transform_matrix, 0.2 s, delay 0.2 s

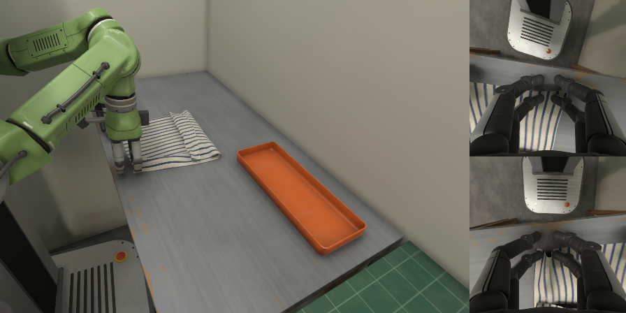R 239 -25 15, -8 -1 -100, -5 100 0, 16, tips 18 -17 146, 18 15 146, -18 15 145, -18 -17 145. L 216 138 15, -9 -2 -100, -27 96 0, 14, tips 18 17 145, 18 -13 145, -18 -13 145, -18 13 145. Base. Camera 256 -575 448, 34 71 -61, 92 -37 7
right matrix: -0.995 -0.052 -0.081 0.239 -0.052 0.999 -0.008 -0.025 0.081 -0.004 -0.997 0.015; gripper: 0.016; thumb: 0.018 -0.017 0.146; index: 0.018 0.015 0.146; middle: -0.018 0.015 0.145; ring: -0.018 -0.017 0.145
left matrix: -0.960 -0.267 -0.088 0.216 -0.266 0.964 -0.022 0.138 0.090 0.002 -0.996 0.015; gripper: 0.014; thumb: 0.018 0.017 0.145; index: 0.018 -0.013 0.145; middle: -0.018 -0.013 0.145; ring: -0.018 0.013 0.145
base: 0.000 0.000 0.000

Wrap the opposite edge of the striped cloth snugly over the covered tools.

right matrix: -0.995 -0.053 -0.085 0.238 -0.052 0.999 -0.008 -0.023 0.085 -0.003 -0.996 0.012; gripper: 0.005; thumb: 0.018 -0.014 0.146; middle: -0.018 0.015 0.146; ring: -0.018 -0.014 0.146
left matrix: -0.959 -0.268 -0.088 0.217 -0.267 0.964 -0.023 0.135 0.091 0.001 -0.996 0.015; gripper: 0.000; thumb: 0.018 0.005 0.142; index: 0.018 0.004 0.138; middle: -0.018 0.004 0.139; ring: -0.018 -0.004 0.139
